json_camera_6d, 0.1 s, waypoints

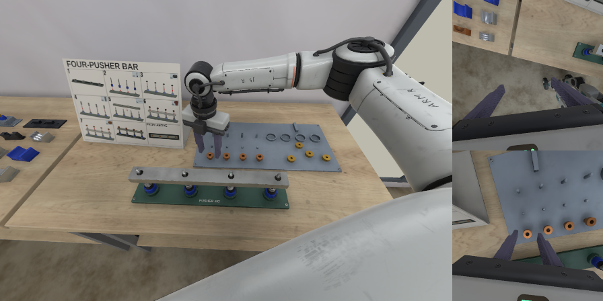R -58 3 568, 0 65 76, 93 29 -24, 53. L -526 87 218, 0 64 77, 94 -26 22, 128. Base. Head -20 50. Camera 480, 0 -64 -77
{"right": {"position": [-0.058, 0.003, 0.568], "rotation": [0.377, -0.708, 0.597, 0.926, 0.288, -0.244], "gripper": 0.053}, "left": {"position": [-0.526, 0.087, 0.218], "rotation": [-0.342, -0.719, 0.605, 0.940, -0.262, 0.220], "gripper": 0.128}, "base": [0.000, 0.000, 0.000], "head": [-0.349, 0.871]}

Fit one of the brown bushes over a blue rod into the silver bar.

{"right": {"position": [-0.058, 0.009, 0.575], "rotation": [0.386, -0.707, 0.592, 0.922, 0.299, -0.244], "gripper": 0.040}, "left": {"position": [-0.525, 0.087, 0.218], "rotation": [-0.342, -0.719, 0.605, 0.940, -0.262, 0.220], "gripper": 0.128}, "base": [0.000, 0.000, 0.000], "head": [-0.347, 0.871]}
